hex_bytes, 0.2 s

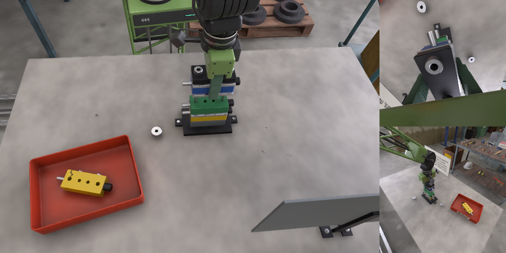R 66 487 418, 0 100 0, -9 0 100, 51. Base. Camera 638, 3 85 53, 100 -3 0

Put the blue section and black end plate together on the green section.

8007FA83D800800800999800800800
